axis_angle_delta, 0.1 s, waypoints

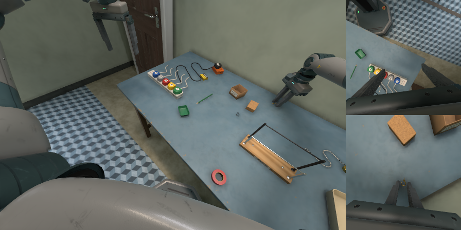R 767 -466 12, 0 0 -100, 97 26 0, 27. L 634 401 283, 0 0 -100, 0 100 0, 128. Base. Camera 127 19 553, 57 15 -80, 26 -97 0

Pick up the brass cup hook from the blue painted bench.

right position: 0.0 0.0 -0.2; rotation: 0.05 0.26 0.96 0.8; gripper: 2.1
left position: 0.0 -0.1 0.0
base: 0.0 0.0 0.0
